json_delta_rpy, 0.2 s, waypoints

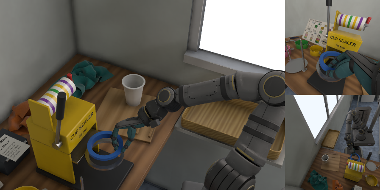R 379 -127 174, 13 54 -83, 98 -18 4, 8, tips 13 30 105, 18 49 106, 4 50 105. Base. Camera 186 591 1063, 13 -73 -67, -98 -19 2

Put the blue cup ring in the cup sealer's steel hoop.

{"arm": {"position": {"x": 1.5, "y": 3.9, "z": -0.6}, "rotation": {"roll": 0.1, "pitch": -0.3, "yaw": 0.8}, "grip": 0.00, "thumb": {"thumb_x": 1.7, "thumb_y": 15.6, "thumb_z": -5.5}, "index": {"index_x": -0.8, "index_y": -10.0, "index_z": -3.3}, "middle": {"middle_x": 0.1, "middle_y": -4.2, "middle_z": -1.7}}, "base": {"forward": 0.5, "left": 0.2, "turn_left": 0.0}}
